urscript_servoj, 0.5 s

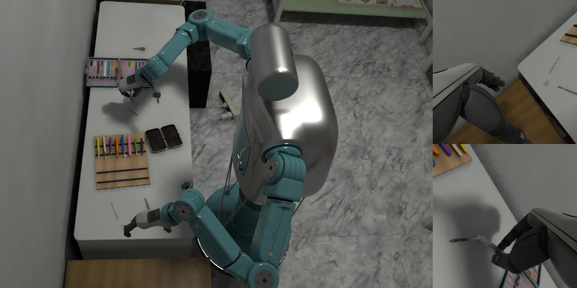R joints 72 54 -75 112 36 -82 53, 533 -292 234, -6 -28 -96, 100 0 -6, 1, tips 15 34 124, 16 57 126, 7 44 70. L joints 34 60 -12 131 51 -90 40, 465 322 333, 0 0 -100, -100 0 0, 96, tips 15 12 123, 21 -106 124, 4 -106 125. Torso joints 255. Base. Camera 471 874 1598, -15 -56 -82, -99 9 13
servoj([1.2582, 0.9355, -1.3095, 1.9476, 0.6286, -1.4298, 0.9270]) # right
rq_move(252) # right
set_thumb([0.015, 0.034, 0.124]) # right
set_index([0.016, 0.057, 0.126]) # right
set_middle([0.007, 0.044, 0.070]) # right
servoj([0.5873, 1.0530, -0.2114, 2.2806, 0.8931, -1.5794, 0.7011]) # left
rq_move(0) # left
set_thumb([0.015, 0.012, 0.123]) # left
set_index([0.021, -0.106, 0.124]) # left
set_middle([0.004, -0.106, 0.125]) # left
set_torso([0.255])
set_base([0.000, 0.000, 0.0000])

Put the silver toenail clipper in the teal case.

servoj([1.1895, 1.2388, -1.2828, 2.0024, 0.6430, -1.2993, 0.7900]) # right
rq_move(253) # right
set_thumb([0.015, 0.036, 0.124]) # right
set_index([0.016, 0.054, 0.125]) # right
set_middle([0.007, 0.044, 0.071]) # right
servoj([0.5882, 1.0532, -0.2121, 2.2812, 0.8924, -1.5806, 0.7015]) # left
